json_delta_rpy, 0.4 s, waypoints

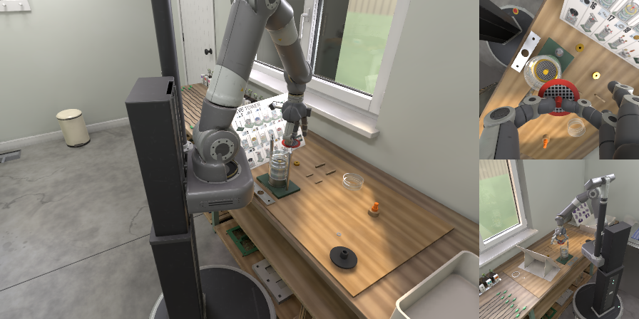R 382 262 222, 1 0 -100, 56 83 1, 8, tips 0 -18 157, 30 95 176, 0 13 160, -30 95 176. Base. Camera 26 -730 780, 12 84 -53, 99 -14 0

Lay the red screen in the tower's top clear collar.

{"arm": {"position": {"x": -44.9, "y": -12.8, "z": -26.6}, "rotation": {"roll": -0.5, "pitch": 0.9, "yaw": -3.7}, "grip": 0.00, "thumb": {"thumb_x": 0.0, "thumb_y": 4.9, "thumb_z": -2.7}, "index": {"index_x": 0.0, "index_y": 0.1, "index_z": -0.1}, "middle": {"middle_x": 0.0, "middle_y": -8.6, "middle_z": -4.1}, "ring": {"ring_x": 0.0, "ring_y": 0.1, "ring_z": -0.1}}}
